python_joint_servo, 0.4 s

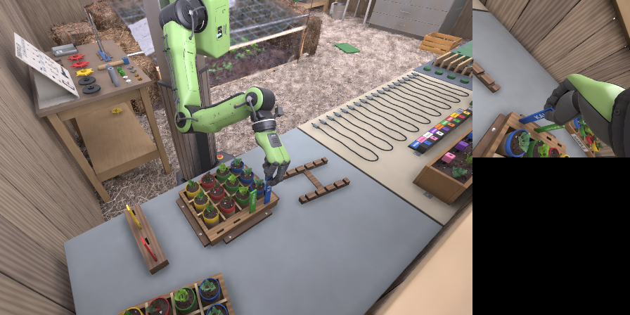R joints 24 30 102 -93 19, 556 -414 966, -4 -28 -96, 88 -46 10, 1, tips 15 37 124, 24 52 125, 6 54 125, -10 43 56. Torso joints 718. Base. Camera 711 -844 1485, -38 61 -69, 86 52 -2
arm.servo_j([0.421, 0.529, 1.788, -1.619, 0.325])
arm.gripper.move(0.001)
arm.move_thumb(0.015, 0.037, 0.124)
arm.move_index(0.024, 0.052, 0.125)
arm.move_middle(0.006, 0.054, 0.125)
arm.move_ring(-0.010, 0.043, 0.056)
torso.move(0.718)
base.move(0.000, 0.000, 0.000)

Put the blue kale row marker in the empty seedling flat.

arm.servo_j([0.424, 0.530, 1.795, -1.629, 0.324])
arm.gripper.move(0.000)
arm.move_thumb(0.017, 0.049, 0.121)
arm.move_index(0.022, 0.045, 0.123)
arm.move_middle(0.006, 0.049, 0.123)
torso.move(0.696)
